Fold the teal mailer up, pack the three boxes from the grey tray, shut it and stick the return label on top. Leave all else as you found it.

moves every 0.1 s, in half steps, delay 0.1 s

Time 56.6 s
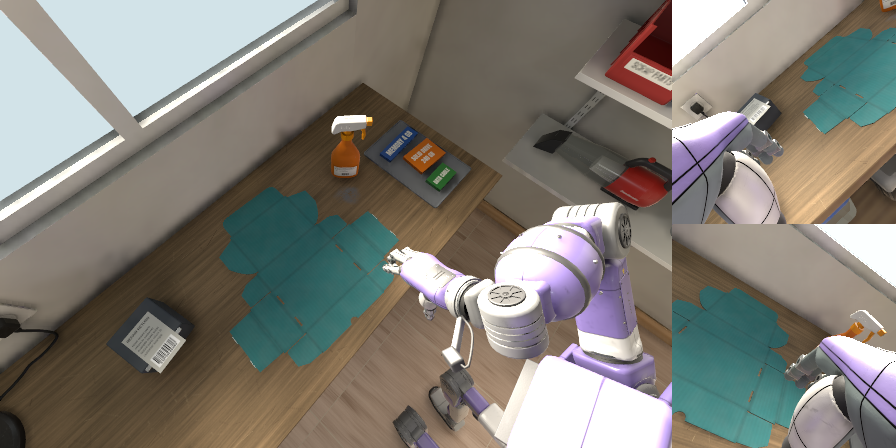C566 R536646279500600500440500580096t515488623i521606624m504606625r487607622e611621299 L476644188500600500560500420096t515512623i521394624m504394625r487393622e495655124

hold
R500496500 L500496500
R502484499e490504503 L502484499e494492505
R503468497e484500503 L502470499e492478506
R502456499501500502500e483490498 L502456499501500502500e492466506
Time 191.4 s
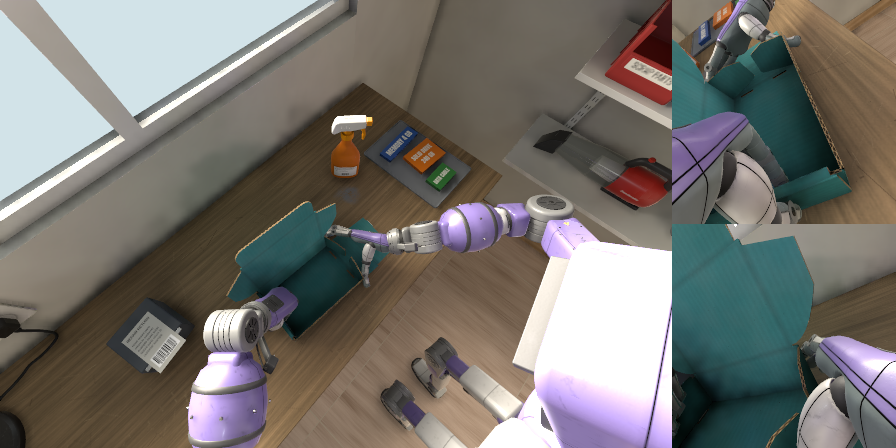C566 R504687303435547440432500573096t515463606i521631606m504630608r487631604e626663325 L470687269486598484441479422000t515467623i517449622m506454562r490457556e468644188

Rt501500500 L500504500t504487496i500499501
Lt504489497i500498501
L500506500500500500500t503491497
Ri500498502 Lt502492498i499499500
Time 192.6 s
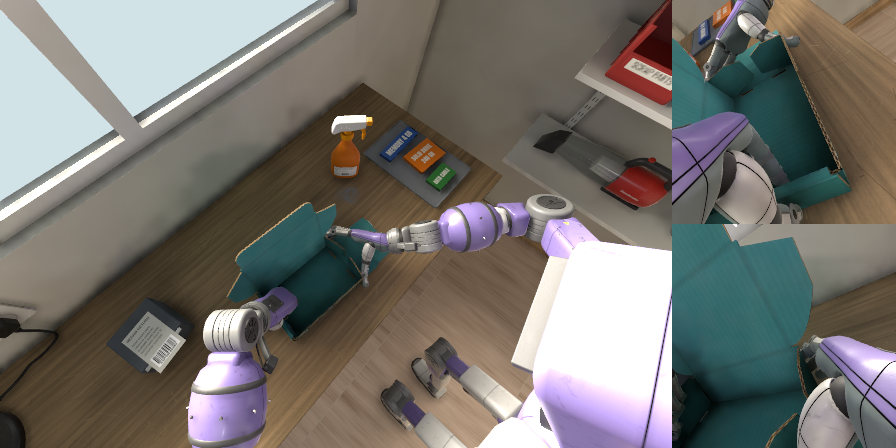C566 R504687304435547440432499574096t515465608i521629608m504626612r488624611e626663325 L470687269486598484441479422004t515468624i516444624m506455562r490457556e468644188

Ri500497502
Rt501503502 Lm500500502
Ri500499501
hold
R499500498
R500500500i500498502m500499501r500499501
R500500500m500498501
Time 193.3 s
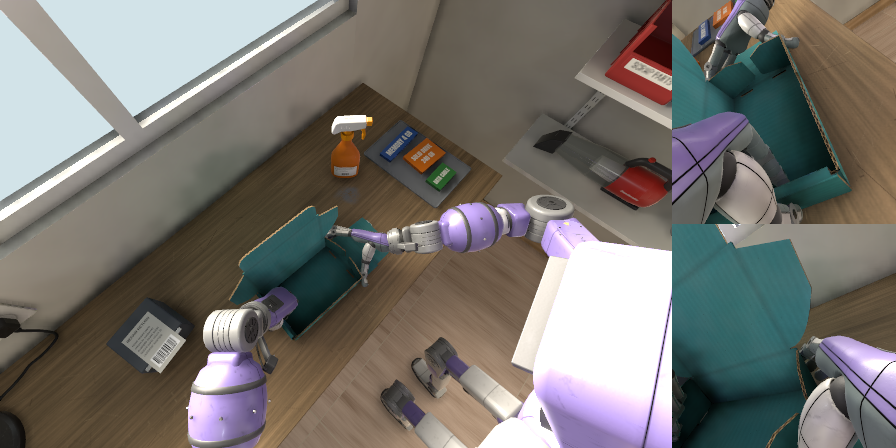C566 R504687304435547441432499574096t514467609i521628609m504625612r488622612e626663325 L470687269486598484441479422004t515468624i516444624m506455562r490457557e468644188

R500500500i500497502
Rt502503502m500498501
Rm500498501
Rm500498501
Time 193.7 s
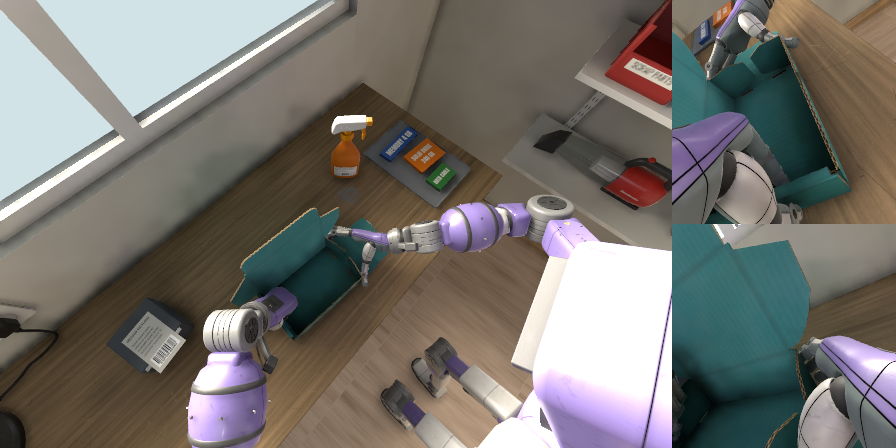C566 R504687304435547441433499574096t515468610i521627610m504625613r488621612e627663325 L470687269486598484441479422004t515468624i516444624m506455562r490457557e468644188

hold
Rm500498501 Lt500494499
Lt501488496i501508497m500500503r500501501
L502504499t502478492i503517493
Lt504470487i505523488m500500502
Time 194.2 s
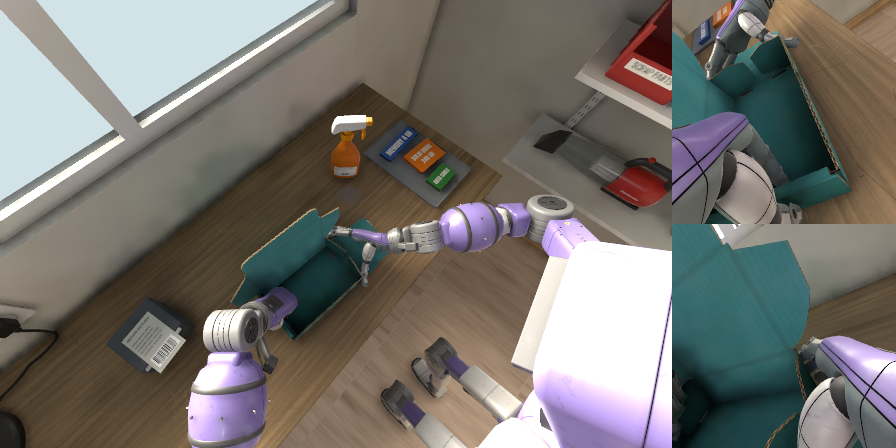C566 R504687304435547441432499574096t515468610i521626610m504624613r488621612e627663325 L470687269486598484441479422003t515468624i516445624m506455562r490457557e468644188

Li504520490r500499499
Lt504470486i504521489m500500501
Ri500499500m499497501 L501510502
L501512502r500500499
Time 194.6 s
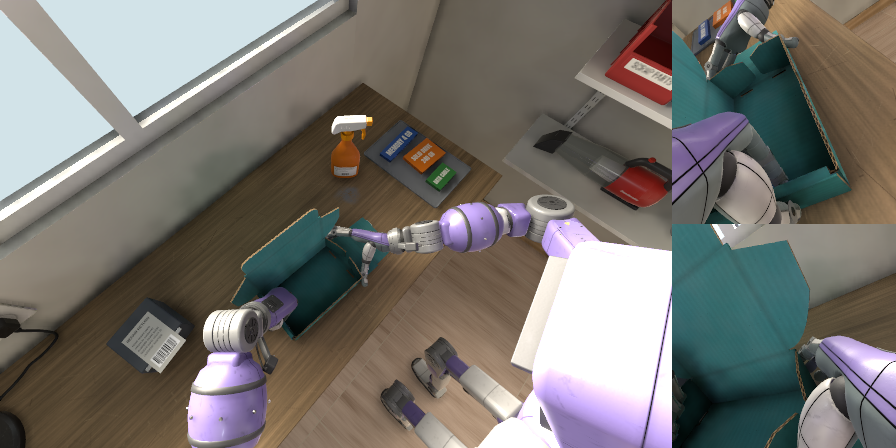C566 R504687304435547441432499574096t515468610i521626610m504624613r488621612e627663325 L470687269486598484441479422000t515466623i517448623m506455562r490457557e468644188

hold
hold
R503502497t501501501m500498501
R511502504499500498500t500501500i500500501m500500501
R533494527495498494500t500499499i500501499m500501499r500501499 L502512499
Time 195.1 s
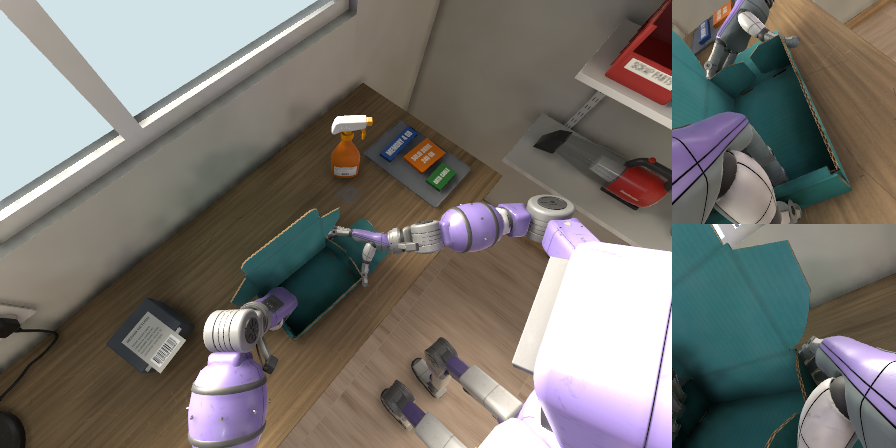C566 R505687303435547441432499574096t515468610i521626609m503624613r488621612e627663325 L470687269486598484441479422000t515466623i517449623m507454562r490457556e468644188

R553484555494498492500t500497498i500502498m500502498r500502498
R554470559501502492500t500496497m500505495r500506495
R545460548511502491500i500502499m500505496r500508493e541430518
R524458526523502494500t500498498e523456509
